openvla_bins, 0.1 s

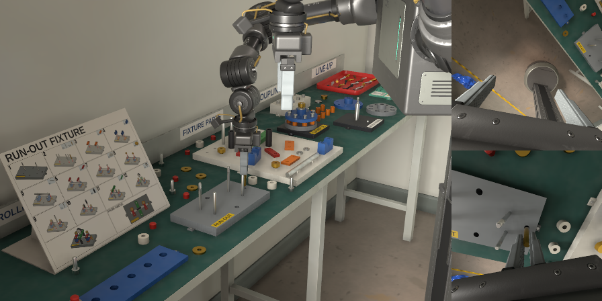R 52 54 1824, 0 93 37, 10 -36 93, 11. L 111 -106 1193, 0 93 37, 2 -37 93, 110. Base. Camera 781, 0 -93 -37

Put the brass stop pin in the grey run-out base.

128 129 129 128 128 128 0 128 128 128 128 128 128 255 128 128 128
